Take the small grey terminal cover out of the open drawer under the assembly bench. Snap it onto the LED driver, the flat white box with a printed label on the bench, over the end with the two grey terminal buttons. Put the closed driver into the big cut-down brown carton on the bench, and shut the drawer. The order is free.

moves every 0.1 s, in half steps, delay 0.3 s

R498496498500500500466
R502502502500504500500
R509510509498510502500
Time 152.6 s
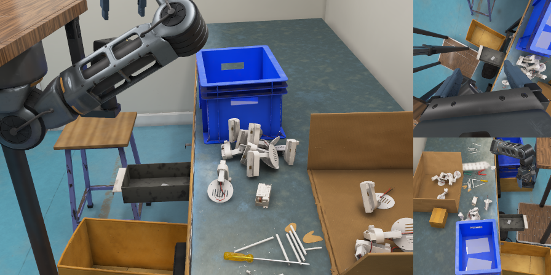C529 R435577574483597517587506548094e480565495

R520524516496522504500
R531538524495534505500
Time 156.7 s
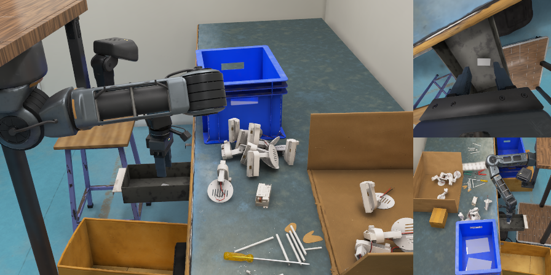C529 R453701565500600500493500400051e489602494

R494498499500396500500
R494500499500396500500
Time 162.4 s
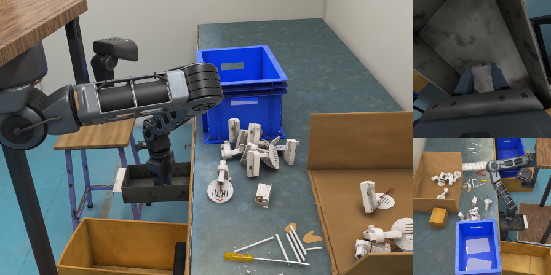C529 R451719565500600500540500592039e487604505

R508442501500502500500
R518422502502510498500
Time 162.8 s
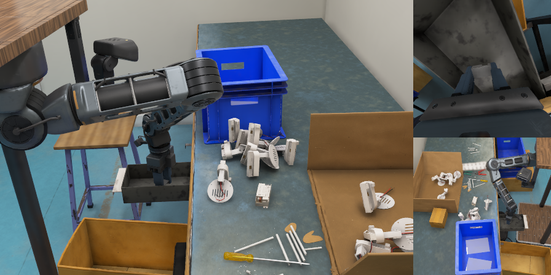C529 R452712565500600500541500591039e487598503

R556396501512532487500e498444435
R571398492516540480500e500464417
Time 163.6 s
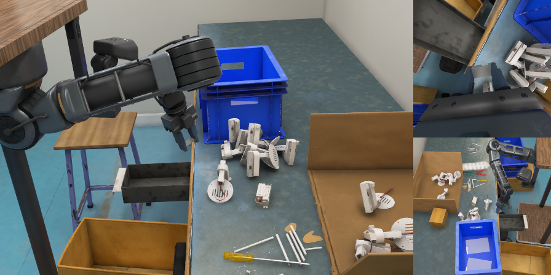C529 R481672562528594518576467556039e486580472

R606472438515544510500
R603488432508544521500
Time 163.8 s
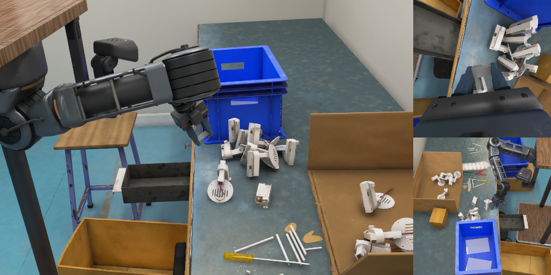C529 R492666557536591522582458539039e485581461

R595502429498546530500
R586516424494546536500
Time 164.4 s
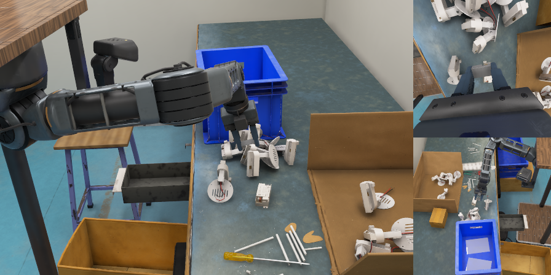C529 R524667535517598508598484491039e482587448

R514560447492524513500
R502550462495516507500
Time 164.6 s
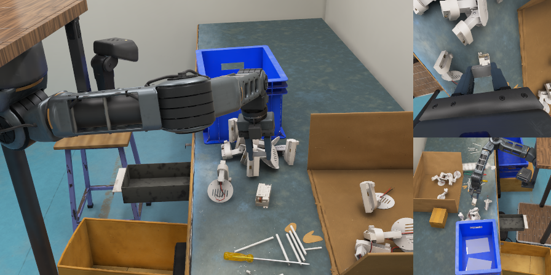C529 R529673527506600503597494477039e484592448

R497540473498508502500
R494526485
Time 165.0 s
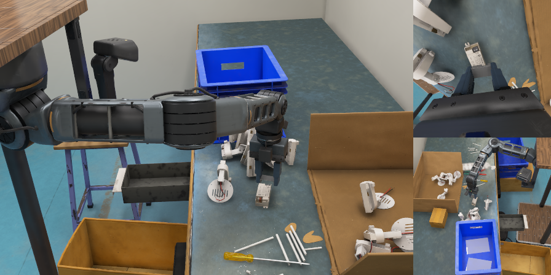C529 R531685518499600499593500464039e484599447

hold
hold
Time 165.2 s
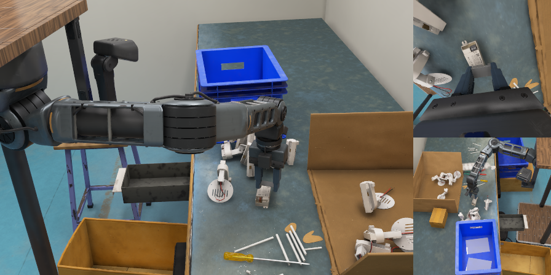C529 R530687517499600499593500464039e484600446

R501498512500502500500
R503498527500506500500
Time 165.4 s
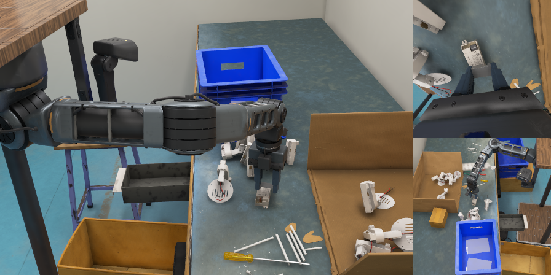C529 R530688517499600499593500464039e484600446

R507500547500508498500
R509502559502510498500
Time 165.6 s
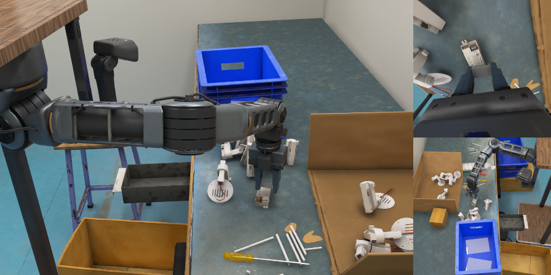C529 R531688518499600499593500464039e484600447

R509504561502510498500
R506504551500508498500
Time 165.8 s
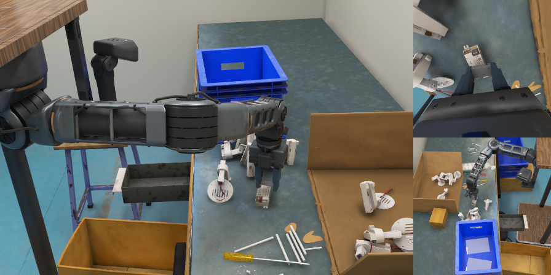C529 R531688523499600499592500461039e486601451

R504502535
R502502518
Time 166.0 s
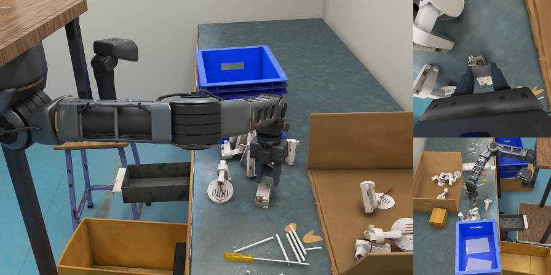C529 R532689529499600500590500457039e487602457

R501504506
R498508502
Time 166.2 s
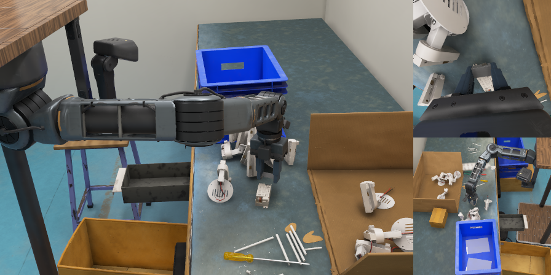C529 R533689533500600499590500456039e488603460

R498512500
R496512500
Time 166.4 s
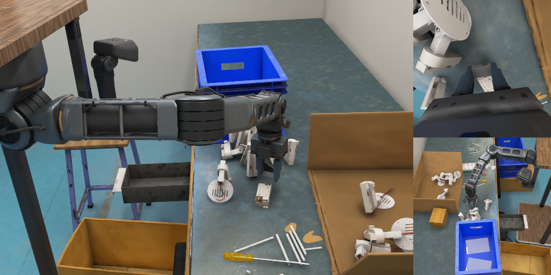C529 R533690534500600499590500456039e488604461

R496510500
R496506500
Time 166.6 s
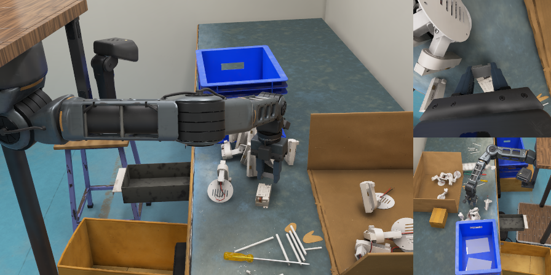C529 R533692535500600499590500456039e488605462

R494502501
R490498501502498500500
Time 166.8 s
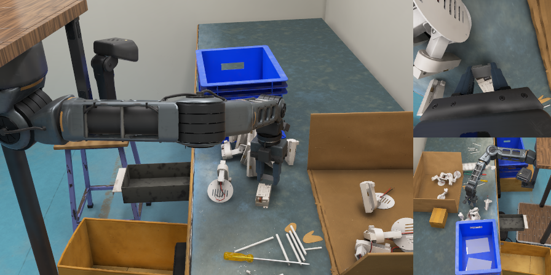C529 R533693535500600499590500456039e489605462

R490496499500492500500
R492496497500486500500
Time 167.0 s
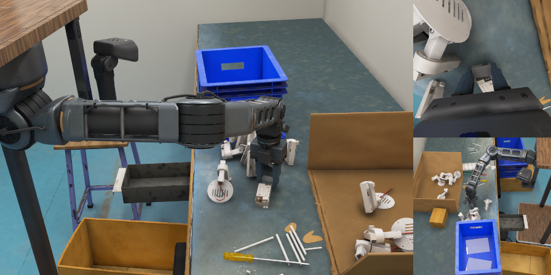C529 R533694535500600499590500456039e489606462

R492496497500478500500
R493498495500472500500
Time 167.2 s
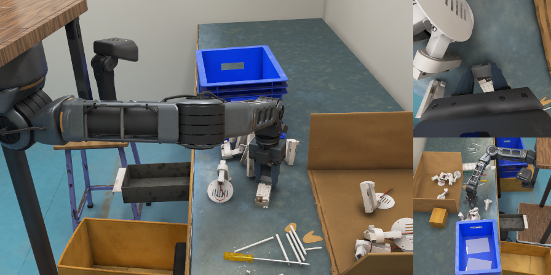C529 R532694535500600500591500458039e488606461

R493498491500472500500
R491496487500478500500
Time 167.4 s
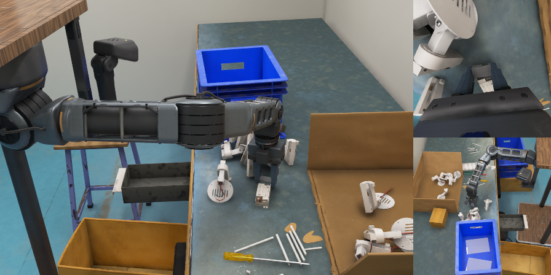C529 R531694534500600500594500465039e488606461

R494496485500488500500
R494496483
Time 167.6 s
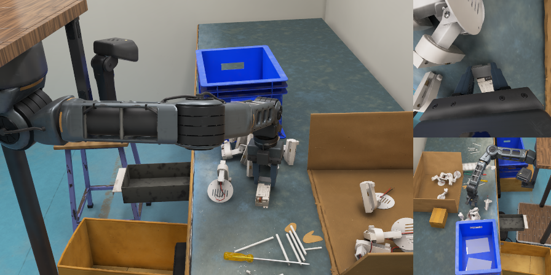C529 R530694534500600499597500476039e488606460

R494498483
R496496485
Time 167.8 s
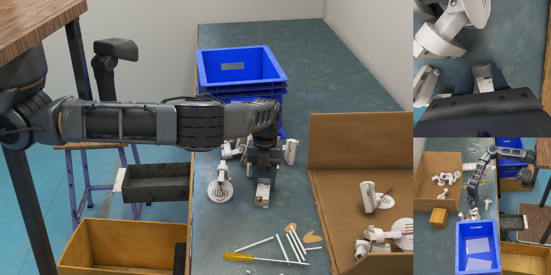C529 R530694532500600499598500481039e488605458

hold
R498498496
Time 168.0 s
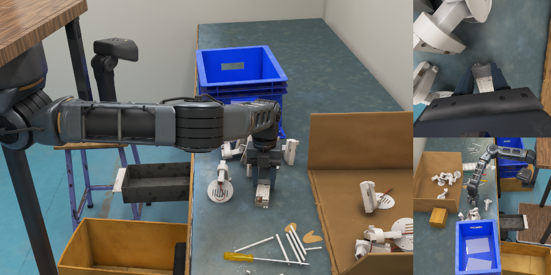C529 R529694530500600500598500481039e487605457

hold
hold
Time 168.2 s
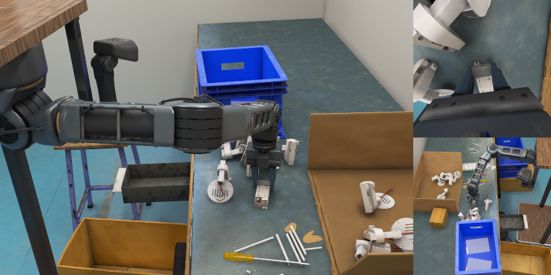C529 R529694529500600499598500481039e487605456

R498502500
R498508498
R498514498
R498520498
R498526498
R498530498
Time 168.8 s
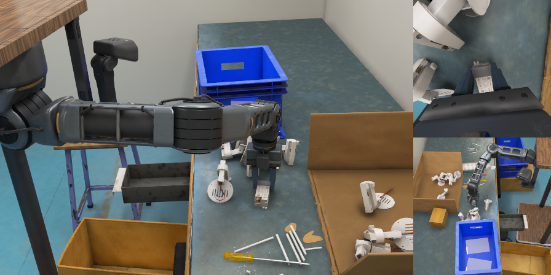C529 R529694529500600500598500481039e487605456

R498534498
R498536498
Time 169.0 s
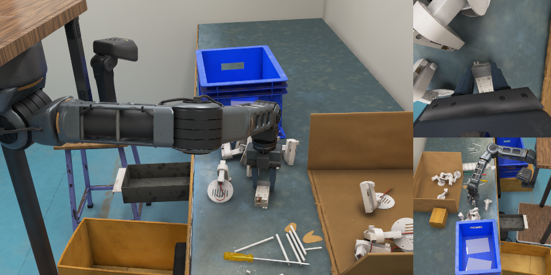C529 R529694529500600500598500481039e487605456

hold
R498530498
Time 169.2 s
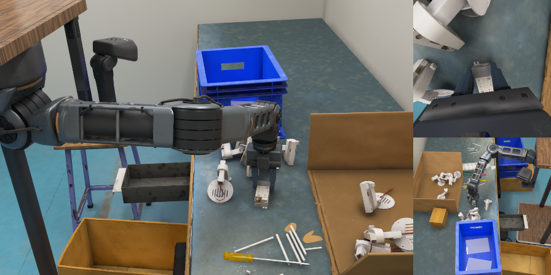C529 R529695529500600500598500481040e487606456

hold
hold
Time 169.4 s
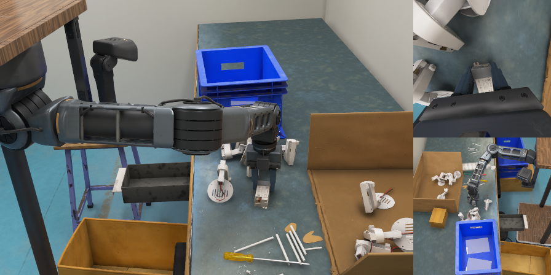C529 R529695529500600500598500481039e487606456

R498512498500498500515
R498498498
R498494498
hold
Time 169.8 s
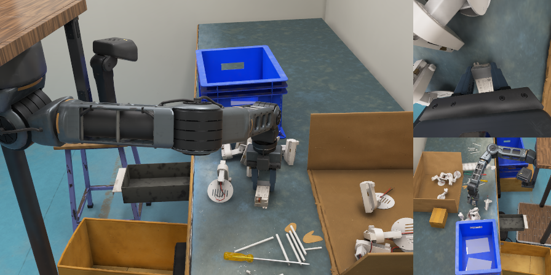C529 R529695529500600500598500481039e487606456

R498492498506500499500
R498490498515500496500
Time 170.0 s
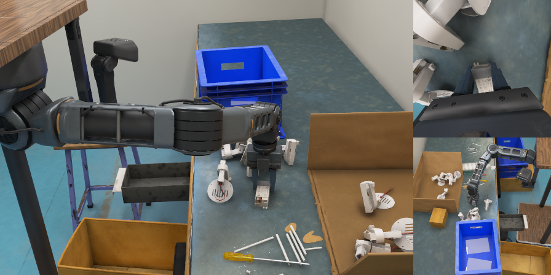C529 R529695529500600500598500482039e487606456

R497488494527500495500
R495486489539500493500
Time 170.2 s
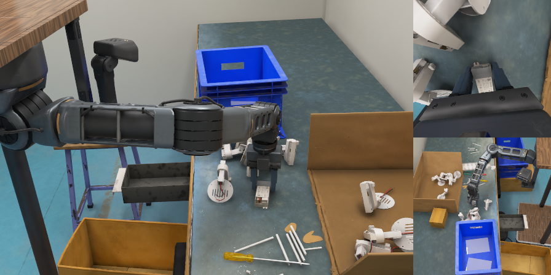C529 R529695529500600501598500482054e487606454

R496486483550502490500
R494488481556500490500
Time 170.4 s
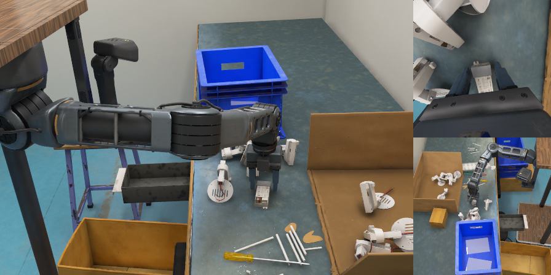C529 R529694529502599510598500482054e485607448

R494490481558500489500
R494494479558500489500
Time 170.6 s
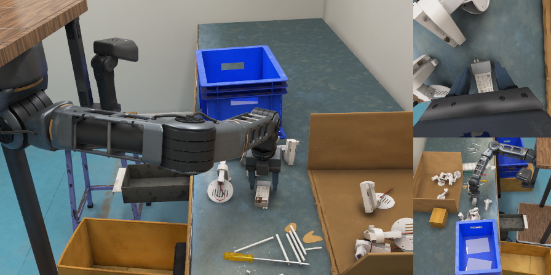C529 R529693527506596528598500481054e480611437

R496498481554500490500
R497502488545500491500
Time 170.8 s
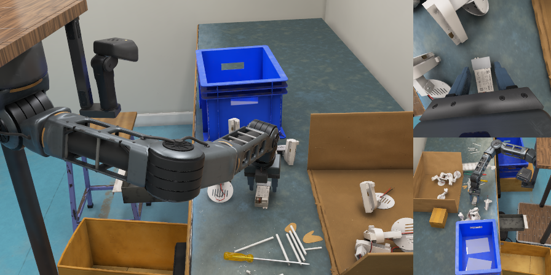C529 R528692525509588547598500482054e473619425

R497502492533500494500
R496502496521500496500
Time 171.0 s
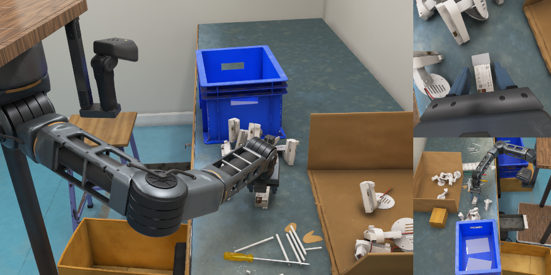C529 R528692523512576564598500482054e464631417

R498500500510500497500
hold
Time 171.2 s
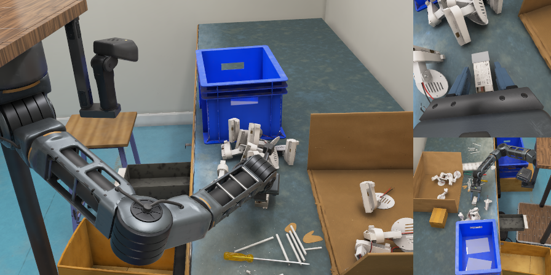C529 R528692522514567573598500482054e458640414

R498498500
hold
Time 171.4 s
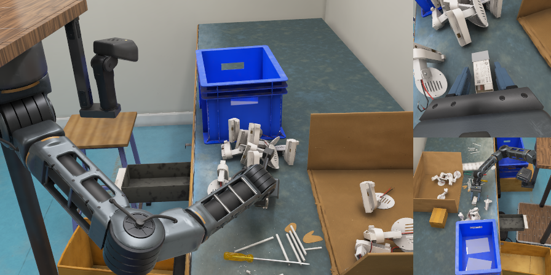C529 R528693521514563576598500482054e456644414

hold
hold
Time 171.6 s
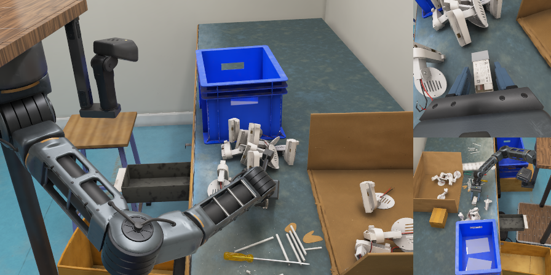C529 R528693521515563576598500482054e456644414

R498498502
R498498504
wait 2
